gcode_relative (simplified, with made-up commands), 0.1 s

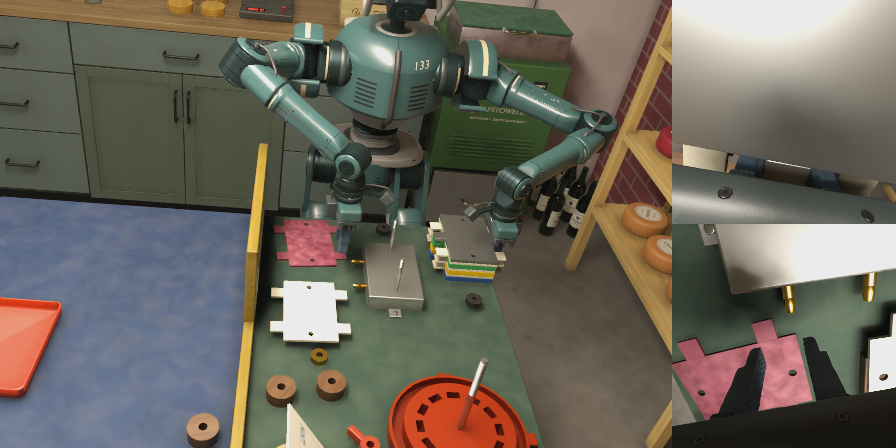R 461 -109 65, 0 1 -100, 100 8 0, 37. L 412 253 12, 0 0 -100, -100 0 0, 26. Base. Camera 1625 -255 989, -80 9 -60, 3 99 11

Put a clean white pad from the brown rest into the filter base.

T1 G91 G1 X21.7 Y0.9 Z-0.2 A-0.1 B-0.4 C-0.4 S37.2
T2 G91 G1 X0.0 Y0.0 Z0.0 A0.0 B0.0 C0.0 S16.3
